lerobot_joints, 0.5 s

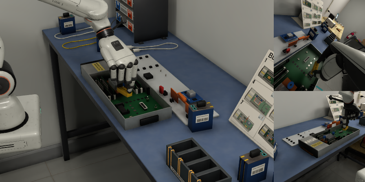R joints -12 -6 126 -62 67 80, 515 -32 987, 1 0 -100, 46 -89 0, 25, tips 21 29 178, 22 85 180, 9 64 89, -14 60 79, -31 59 72. Torso joints 472. Base. Camera 286 -1494 1805, 16 86 -49, 98 -19 -2
{"j1.pos": -11.6, "j2.pos": -5.6, "j3.pos": 125.6, "j4.pos": -62.0, "j5.pos": 66.6, "j6.pos": 80.3, "grip.pos": 18, "thumb_x.pos": 21.0, "thumb_y.pos": 28.9, "thumb_z.pos": 177.7, "index_x.pos": 22.1, "index_y.pos": 85.0, "index_z.pos": 180.3, "middle_x.pos": 9.4, "middle_y.pos": 64.3, "middle_z.pos": 89.1, "ring_x.pos": -14.2, "ring_y.pos": 60.4, "ring_z.pos": 79.5, "little_x.pos": -31.0, "little_y.pos": 59.2, "little_z.pos": 72.5, "t1.pos": 472.3, "forward.pos": 0.0, "left.pos": 0.0, "turn_left.pos": 0.0}

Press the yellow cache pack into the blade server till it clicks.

{"j1.pos": -11.6, "j2.pos": -0.1, "j3.pos": 124.7, "j4.pos": -63.4, "j5.pos": 73.2, "j6.pos": 91.0, "grip.pos": 7, "thumb_x.pos": 23.0, "thumb_y.pos": 55.4, "thumb_z.pos": 172.0, "index_x.pos": 26.6, "index_y.pos": 57.3, "index_z.pos": 170.5, "middle_x.pos": 9.4, "middle_y.pos": 64.2, "middle_z.pos": 88.8, "ring_x.pos": -14.6, "ring_y.pos": 60.4, "ring_z.pos": 79.6, "little_x.pos": -30.1, "little_y.pos": 58.7, "little_z.pos": 73.1, "t1.pos": 472.4, "forward.pos": 0.0, "left.pos": 0.0, "turn_left.pos": 0.0}
